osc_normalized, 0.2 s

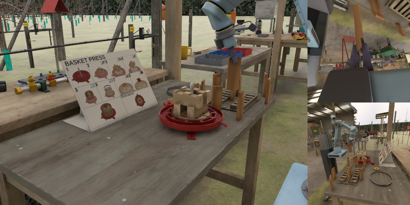R 451 -315 1075, -32 -25 -92, 60 -80 1, 8. Base. Camera 93 671 1256, 56 -76 -32, -81 -59 -1

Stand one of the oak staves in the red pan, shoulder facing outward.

[0.158, 0.046, 0.228, 0.003, 0.010, 0.193, 0.99, 0.000, 0.000, 0.000]
